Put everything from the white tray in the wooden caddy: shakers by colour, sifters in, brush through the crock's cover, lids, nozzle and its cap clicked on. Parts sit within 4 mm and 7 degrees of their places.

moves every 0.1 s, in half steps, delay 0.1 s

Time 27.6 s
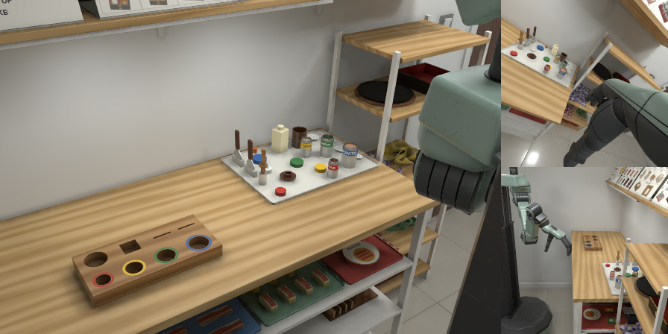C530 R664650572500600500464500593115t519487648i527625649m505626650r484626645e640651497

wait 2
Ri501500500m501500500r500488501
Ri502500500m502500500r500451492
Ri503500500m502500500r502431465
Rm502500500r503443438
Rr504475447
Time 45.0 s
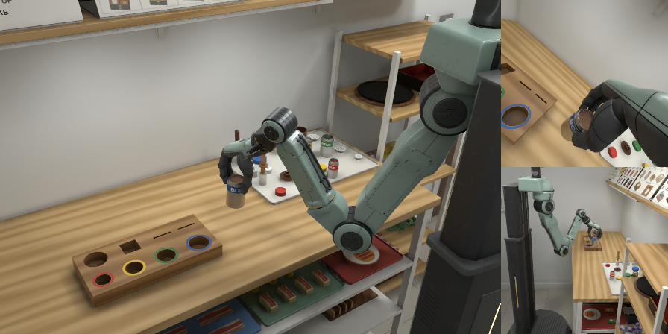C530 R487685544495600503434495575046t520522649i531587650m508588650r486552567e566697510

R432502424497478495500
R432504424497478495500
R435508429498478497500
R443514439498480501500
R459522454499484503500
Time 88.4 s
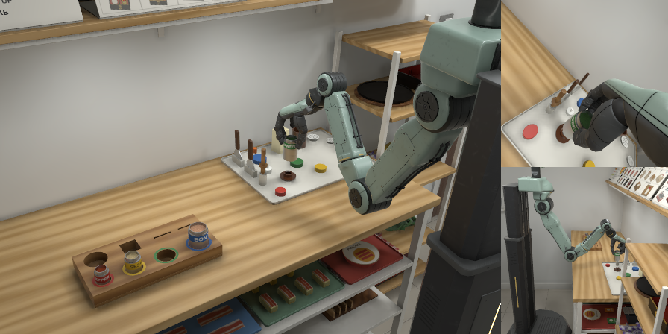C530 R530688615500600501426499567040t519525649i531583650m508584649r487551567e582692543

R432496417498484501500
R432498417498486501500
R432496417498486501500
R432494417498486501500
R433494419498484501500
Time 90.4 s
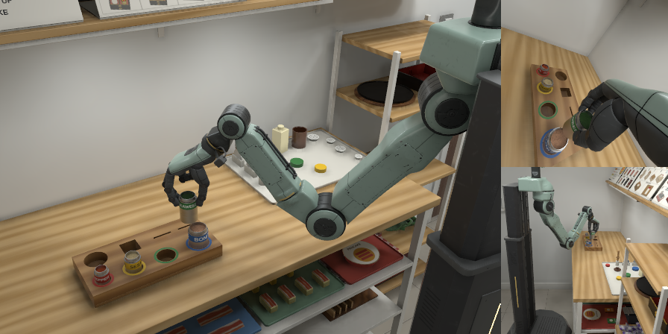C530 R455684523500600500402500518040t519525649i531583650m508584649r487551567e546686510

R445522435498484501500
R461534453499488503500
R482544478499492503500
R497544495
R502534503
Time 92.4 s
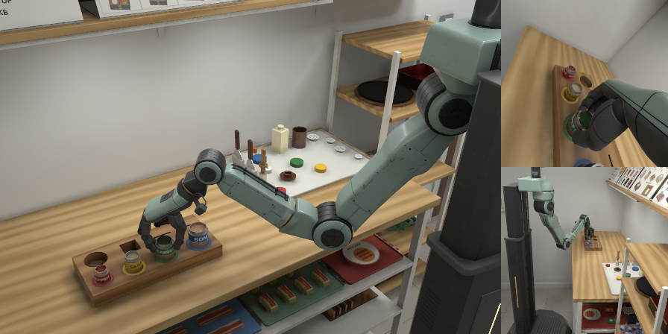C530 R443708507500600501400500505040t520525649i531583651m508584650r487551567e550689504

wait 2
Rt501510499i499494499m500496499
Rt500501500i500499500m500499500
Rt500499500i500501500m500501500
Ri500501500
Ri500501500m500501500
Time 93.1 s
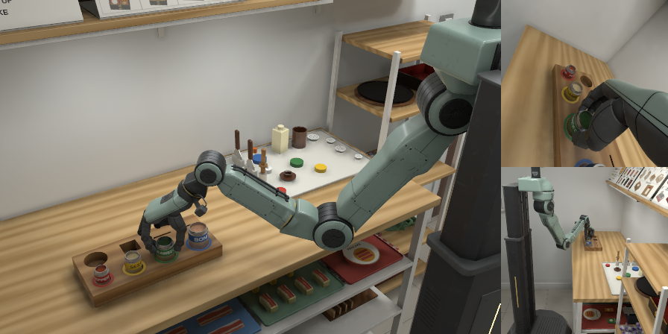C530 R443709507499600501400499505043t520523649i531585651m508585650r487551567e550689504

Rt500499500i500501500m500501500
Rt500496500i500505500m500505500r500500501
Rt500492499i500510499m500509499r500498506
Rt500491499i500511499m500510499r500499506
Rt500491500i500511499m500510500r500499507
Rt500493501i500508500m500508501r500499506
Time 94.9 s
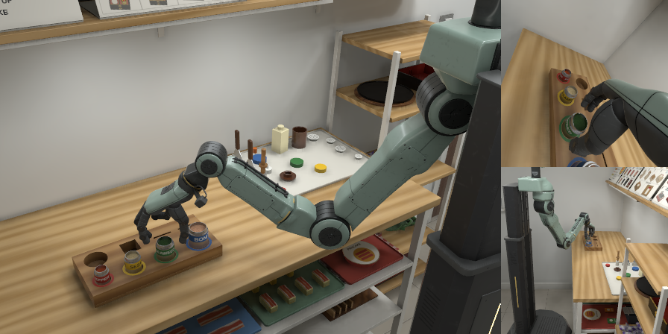C530 R444700508499600501400499508073t520510649i531602650m509602650r487548579e548688504

R539440565499518498500
R548458581499518498500
R553476589499516498500
R554488591501514497500
R555494593502514499500
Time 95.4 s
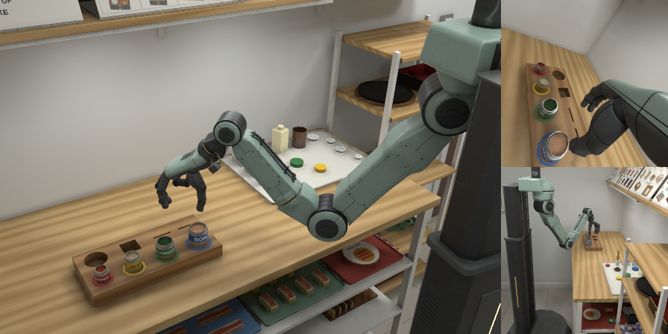C530 R455688528499600500403499523073t520510649i531602650m509602650r487548579e549688511

R555498593502514499500
R557500592499514498500
R557498592499514498500
R555498593502514499500
R554498591502514499500
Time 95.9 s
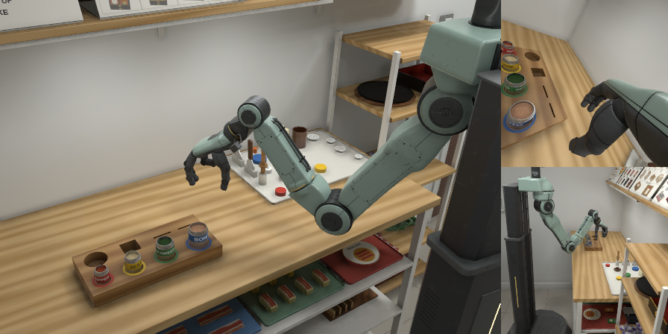C530 R470687554499600500407499536073t520510649i531602650m509602650r487548579e556690521

R554498591501514497500
R554498591501514497500
R554498591500514500500
R556498590500514500500
R556498590502514499500
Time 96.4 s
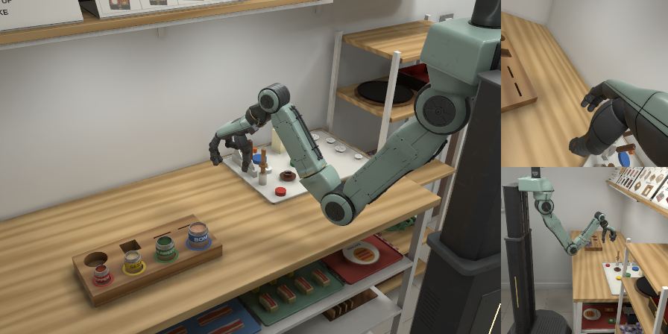C530 R486687580499600500412499548073t520510649i531602650m509602650r487548579e562690531

R554498591502514499500
R554496591500514500500
R554496591500514500500
R555498593502514499500
R554498591502514499500
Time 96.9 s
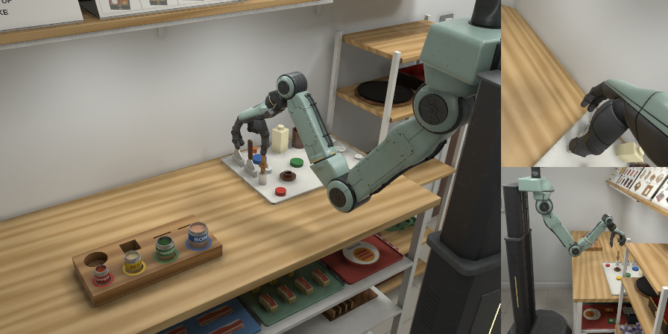C530 R501686606500600500420500560073t520510649i531602650m509602650r487548579e567688542

R556496590503514501500
R556496590503514501500
R554496591502514499500
R554498591500514500500
R554498591500514500500
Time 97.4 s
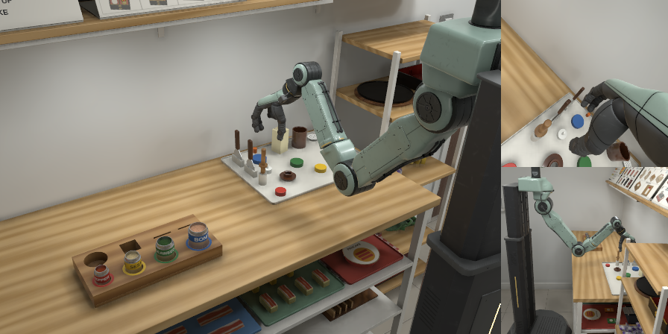C530 R516685632500600500428500570073t520510649i531602650m509602650r487548579e573683554

R554496591502514499500
R556496590503514501500
R555498588503514501500
R553498589502514499500
R554500591502514499500
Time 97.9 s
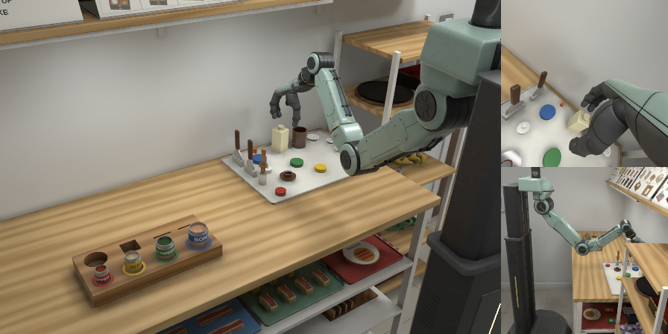C530 R531685657500600500438500579073t520510649i531602650m509602650r487548579e578675567

R554508591503516501500
R550522584503516501500
R544538574503516501500
R530550554503516501500
R514556527504512500500
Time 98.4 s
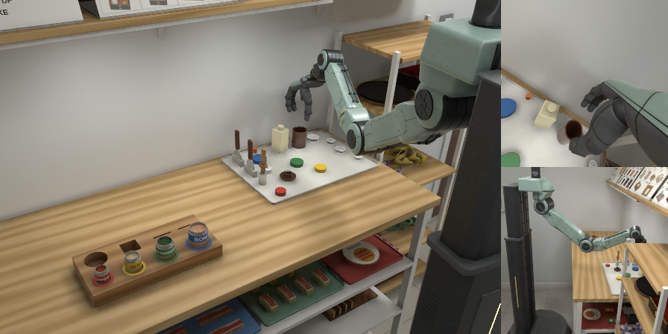C530 R545691680499600499450500587073t520510649i531602650m509602650r487548579e584664578

R502548508504506500500
R497538499
R497524499
R499514498
hold
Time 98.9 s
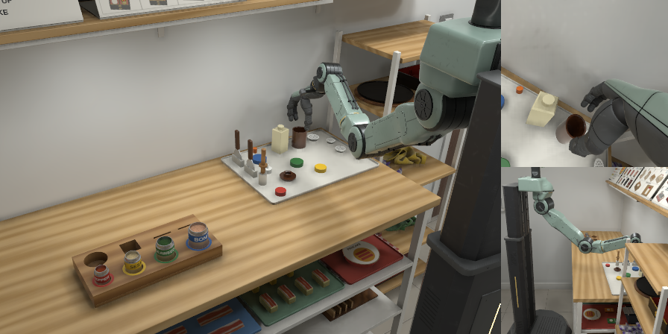C530 R546701683499600501454499589073t520510649i531602650m509602650r487548579e585666577

hold
R498500501
hold
R500500500
hold
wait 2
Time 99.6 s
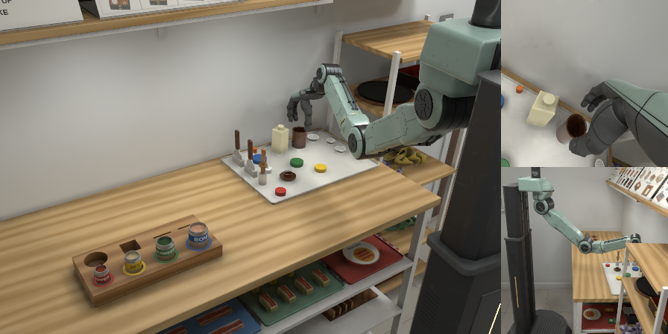C530 R546702683499600501454499589073t520510649i531602650m509602650r487548579e585667577

R502514499
R502528499499500498500
R502534499
R499534498
R501530497
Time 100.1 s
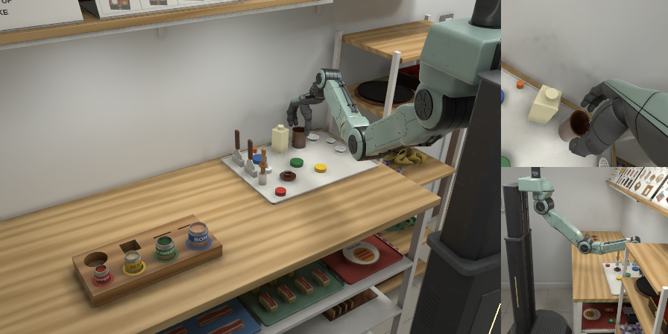C530 R546708682500600500454500589073t520510649i531602650m509602650r487548579e585667576

R500518500
R500508500
R500502500
R500500500
hold
Rt500501500i499498500m500498500
Rt500504500i499495500m500495500
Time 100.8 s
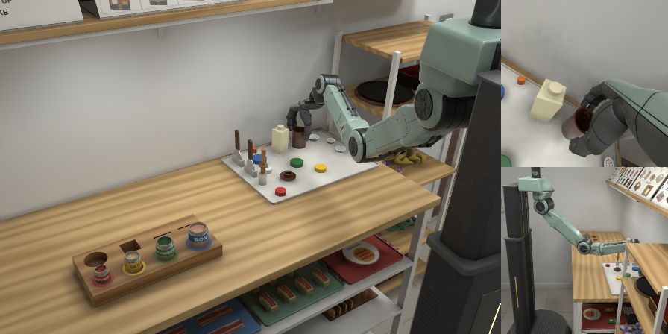C530 R546711682500600500454500589073t520510649i531602650m509602650r487548579e585669575

Ri500495500m500495500
Rt500504500i500495500m500495500
Rt500504500i500495500m500495500
Rt500504500i500495500m500495500
Rt500504500i500495500m500495500
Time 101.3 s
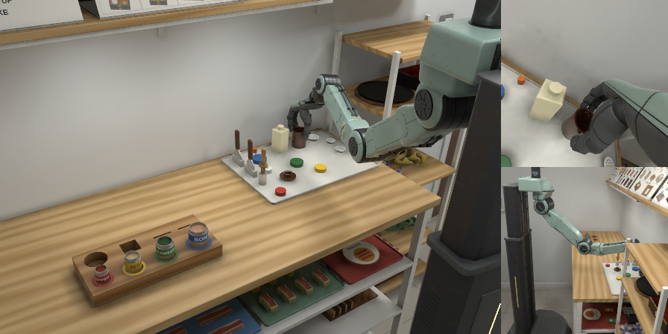C530 R546711682500600500454500589059t520516649i531594650m508594650r487548579e585669575

Rt500504500i500495500m500495500
Rt500504500i500495500m500495500
Rt500502500i500499500m500498500
Rt500510498i500496499m500496498r500500498
Rt501518497i499493498m499493497r500500496
R500496500t501520497i499491499m499492498
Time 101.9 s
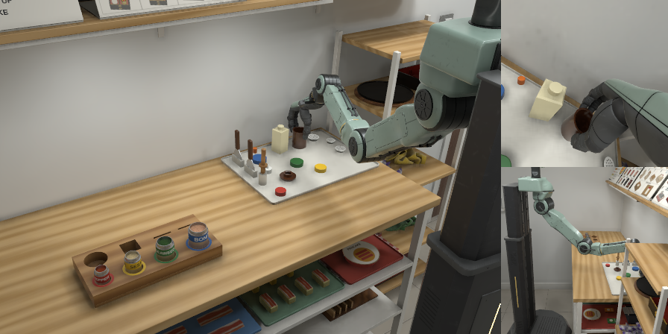C530 R546711682500600500454500589052t520519649i531590650m508590650r487548579e585669575

R500478500t501520497i499490499m500490498r500500497
R500458500500498500500r500500497
R500436500500494500500i499489498r500500497
R500418500500490500500r500501497
R498404497500488500500r500501497
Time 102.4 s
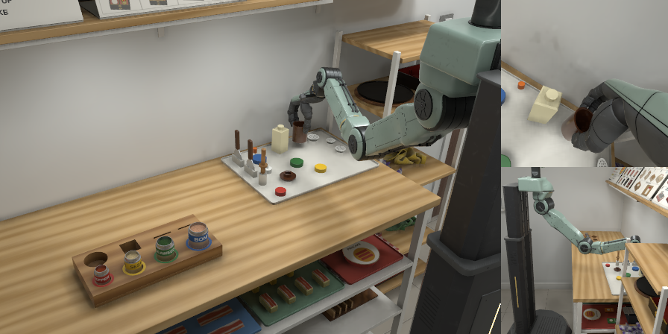C530 R546703682500600501452499588050t520520649i531589650m508589650r487548573e585667577

R493398492498488501500
R483402480498486501500r500501497
R472410465500484500500
R455430448499484498500
R442450434497484499500r500502499
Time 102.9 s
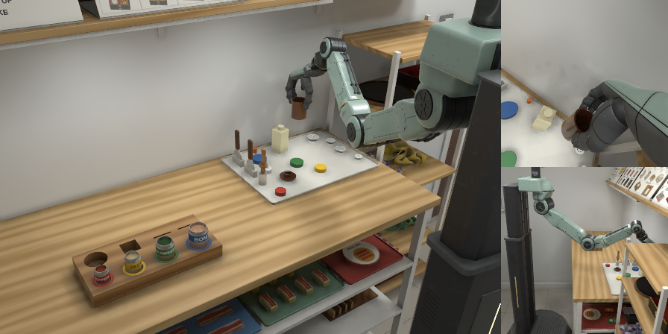C530 R543677678500600501441499581050t520520649i531589650m508589650r487550568e583660582

R436472424498486501500
R434490420498488501500
R433502421497488499500
R431508420497488499500
R433510419497488499500
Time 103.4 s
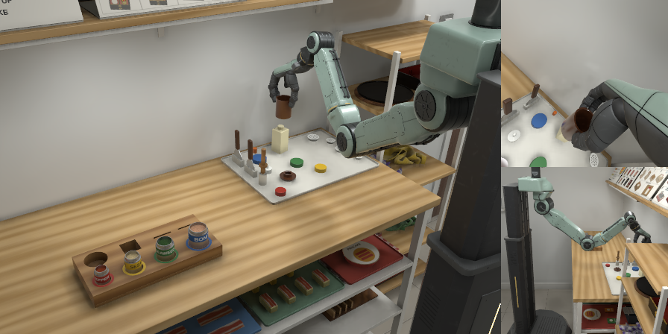C530 R526670658500600501431499573050t520520649i531589650m508589650r487552567e575665575

R434508420498488501500
R431508420498488501500
R433508421497488499500
R434508420497488499500
R434508420500488500500
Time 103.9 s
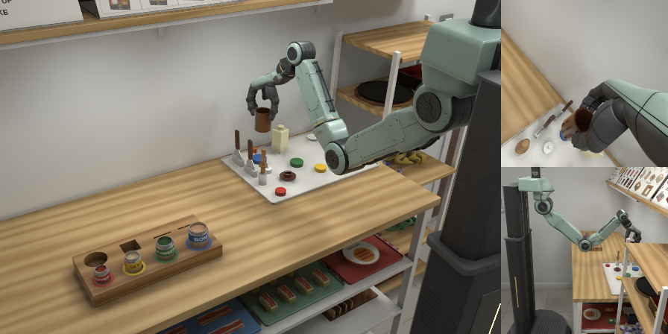C530 R507672635500600501423499564050t520520649i531589650m508589650r487552567e566672564

R434508420500488500500
R434508420498488501500
R435508422498488501500
R434506423498488501500
R435506422500488500500
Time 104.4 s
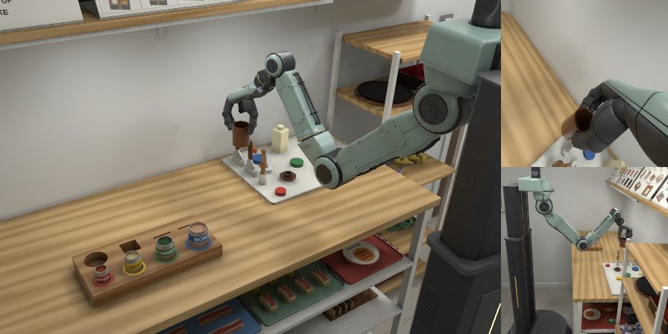C530 R489675613500600501417499555050t520520649i531589650m508589650r487552567e558677553

R434506420500488500500
R434506420498488501500
R435508422498488501500
R435508422500488500500
R434506420500490500500
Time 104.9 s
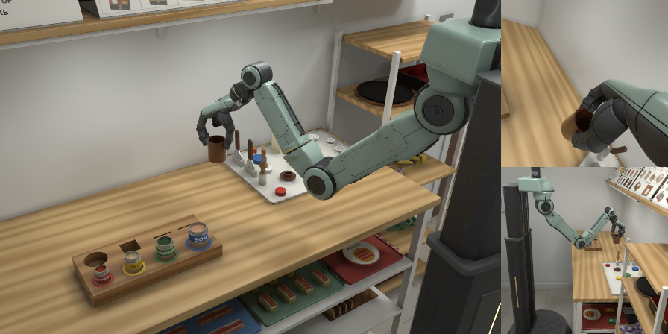C530 R471677591500600500411500545050t520520649i531589650m508589650r487552567e550678542

R434506420500490500500t502519497
R435506422498488501500
R435506422499488503500
R435508422501488502500
R434508420500488500500
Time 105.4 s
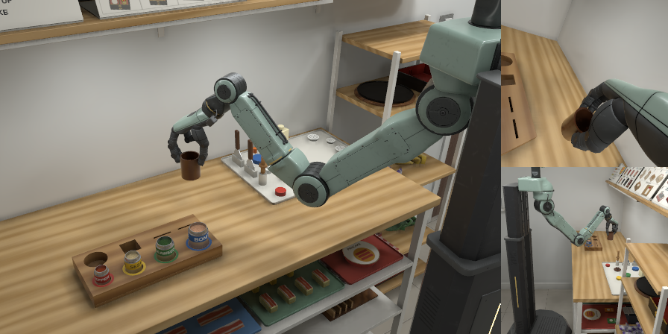C530 R452679568500600500406500535050t520520649i531589650m508589650r487552567e541677532

R434506420498488501500
R435504422499488503500
R435506422501490502500
R435506422501490502500
R435506422499488503500
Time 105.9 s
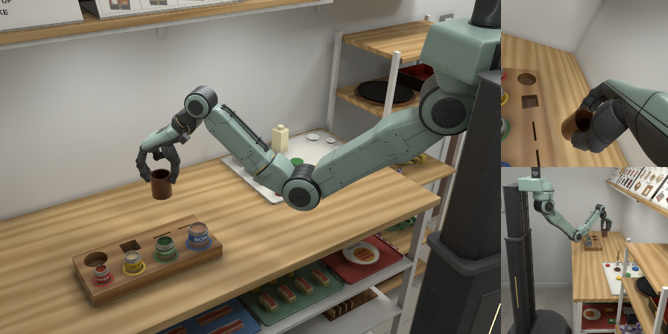C530 R434682546500600501403500525050t520520649i531589650m508589650r487552567e532672522

R435506422499488503500
R435506422498488501500
R435506422498488501500
R434506420501488502500
R435508422501490502500
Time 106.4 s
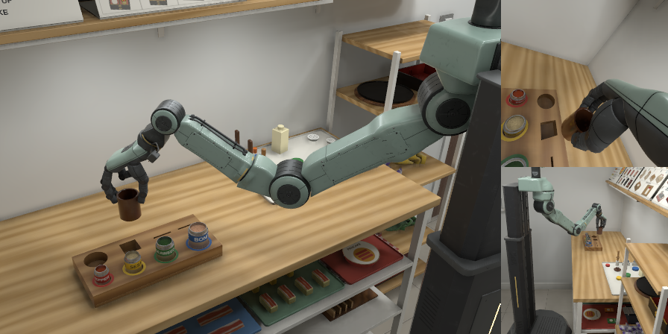C530 R415684524501600500401501513050t520520649i531589650m508589650r487552567e522663513

R437510426499490503500
R441514432499488503500
R450518443499490503500
R470528465500494504500
R487538487500496504500
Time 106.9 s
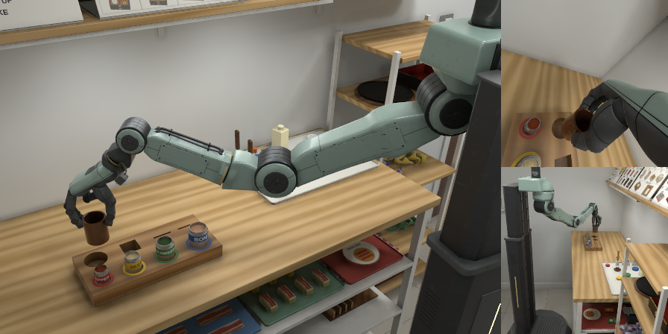C530 R399688504501600500400501503050t520520649i531589650m508589650r487552567e513649504

R497538499
R501526502
R501514502
R500506500
hold
